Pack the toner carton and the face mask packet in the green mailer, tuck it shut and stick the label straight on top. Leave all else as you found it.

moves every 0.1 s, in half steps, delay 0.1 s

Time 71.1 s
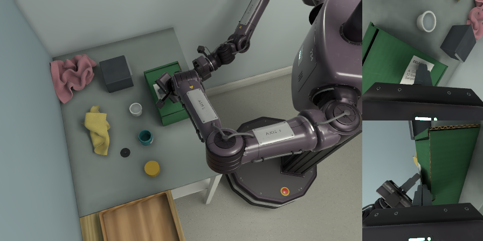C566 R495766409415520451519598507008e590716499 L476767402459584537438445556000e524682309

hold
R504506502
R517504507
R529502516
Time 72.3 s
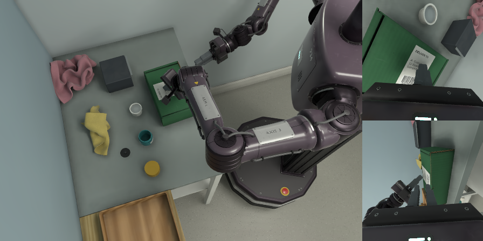C566 R514757428415520451519598507014e612700510 L483765404460584537438446556000e524680309

R515488519 L514518503
L506518502
L502510498
L504504498
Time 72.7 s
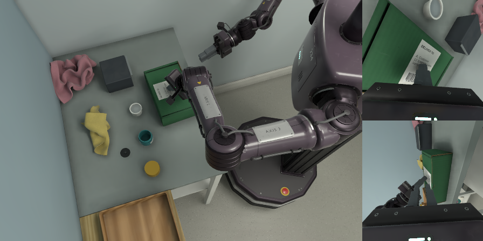C566 R516756431415520451519598507014e615698511 L485768405459584537438445556000e524682310

L506492500
L514482501
L529480508
R504498498 L541488511
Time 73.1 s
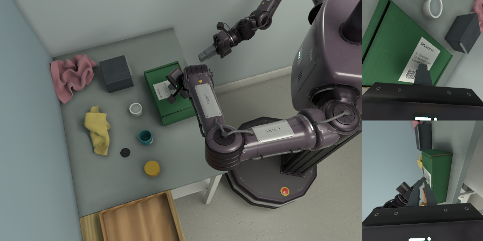C566 R516756431415520451519598507014e615698511 L488765406460584537438446556000e524681310

L539502511
L525514506
L512518501
L506518500
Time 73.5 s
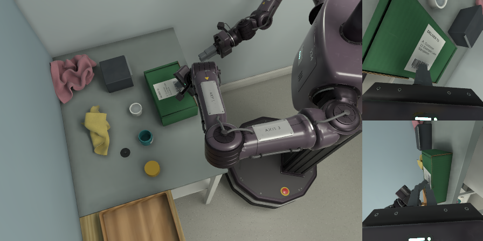C566 R516756431415520451519598507014e615698511 L493767408460584536438446556000e524682312

L504510498
L504506498
hold
hold
R500498498500500500531 L504484498500500498540
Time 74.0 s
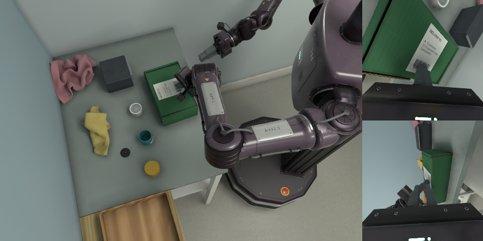C566 R516756431415520451519598507014e615698511 L493768408459584537438445556000e524683312

L508460495500500498540e500476498
R502498498 L519440485500500500540e505466484
L538434471500500500540e510464469
L557440458500500500540
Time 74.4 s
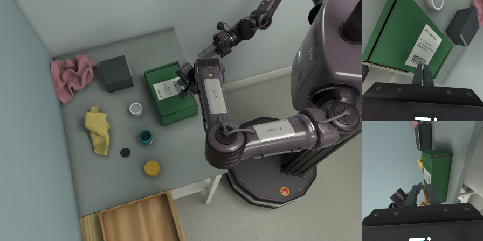C566 R516756431415520451519598507045e615698511 L499755404460584537438446556025e525676308

L570448449500500500527
L572452449
L571454451
L559462458e518474469
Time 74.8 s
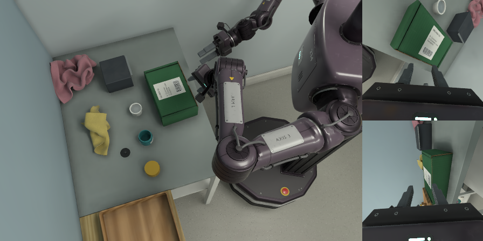C566 R516756431415520451519598507045e615698511 L513746395459584537438445556045e529671298

L544474469
L523486482
L508496493
hold
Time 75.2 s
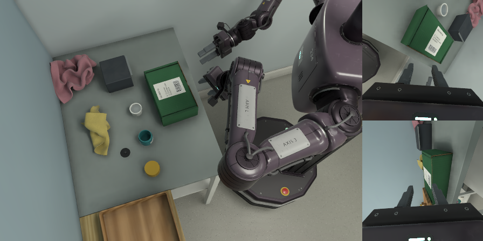C566 R516756431415520451519598507045e615698511 L518743390459584537438445556045e531668294

hold
hold
hold
L504498496
L504496496
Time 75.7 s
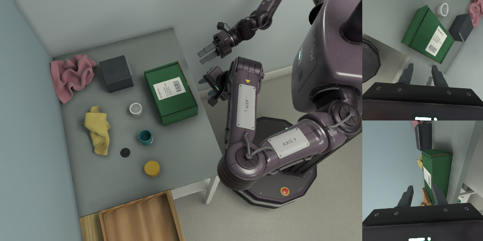C566 R516756431415520451519598507045e615698511 L519743390460584537438446556045e531668294

hold
hold
hold
hold
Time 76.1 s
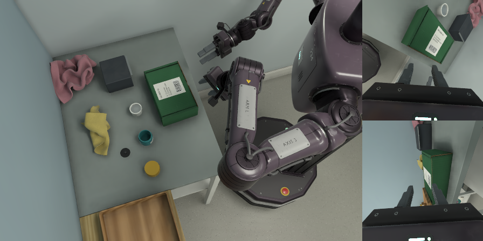C566 R516756431415520451519598507045e615698511 L519742390460584537438446556045e531668294

hold
hold
hold
hold
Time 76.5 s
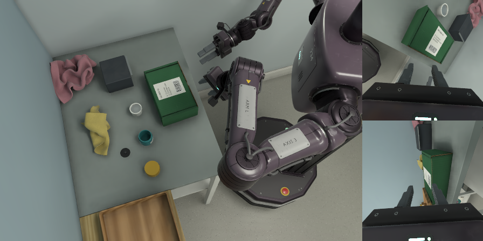C566 R516756431415520451519598507045e615698511 L519742390460584537438446556045e531668294

hold
hold
hold
hold
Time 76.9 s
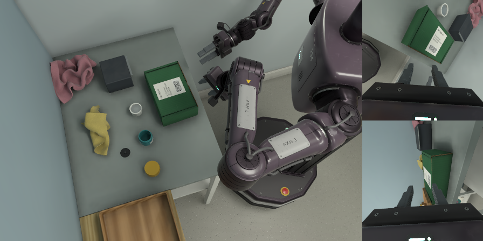C566 R516756431415520451519598507045e615698511 L519742390460584537438446556045e531668294

done
